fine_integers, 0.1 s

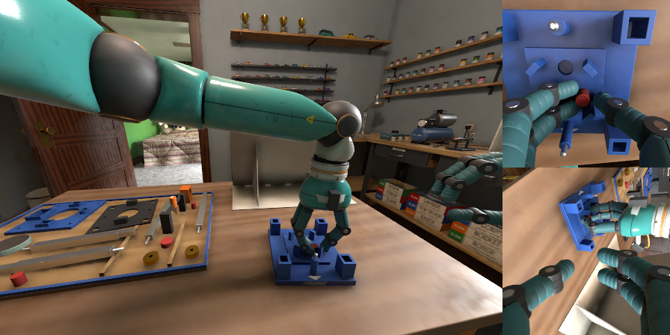R 515 -187 159, 3 81 -59, 2 59 81, 22, tips 0 -20 146, 12 19 146, -12 19 146. L 502 -2 38, 0 1 -100, 30 -95 -1, 14, tips 0 16 145, 12 -16 147, -12 -14 146. Base. Head 19 17. Camera 196 31 286, 90 32 -30, 33 -94 0
51541,-18728,15894,552,27815,14180,2214,0,-2037,14564,1152,1887,14647,-1151,1887,14647,50217,-208,3783,-30994,-4717,-8,1370,0,1576,14534,1152,-1577,14676,-1152,-1431,14625,0,0,0,3388,3006

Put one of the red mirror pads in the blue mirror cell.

51543,-18727,15907,551,27814,14176,2196,0,-2054,14494,1152,1880,14620,-1152,1880,14620,50150,-19,3783,-30992,-4717,-5,1622,0,1696,14538,1151,-1677,14676,-1151,-1668,14659,-4,10,2,3384,3007
